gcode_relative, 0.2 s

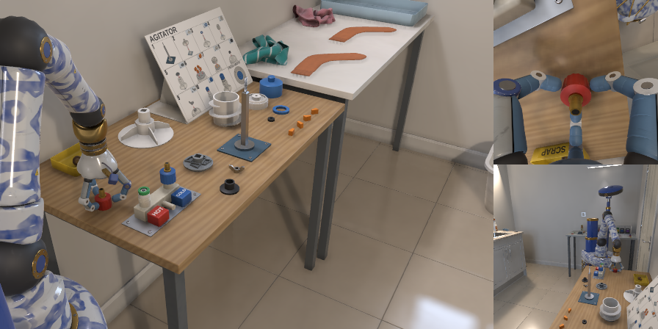R 446 -92 14, 1 0 -100, 1 100 0, 42, tips 0 -29 133, 25 14 133, -25 14 133. Base. Camera -594 -274 751, 84 -14 -53, -15 -99 2

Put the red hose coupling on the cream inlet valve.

G91 G1 X0.0 Y0.0 Z0.0 A0.0 B0.0 C0.0 S34.2
M100 (thumb) 0.0 2.4 0.0
M100 (index) -2.0 -1.1 0.0
M100 (middle) 2.7 -1.6 -0.5
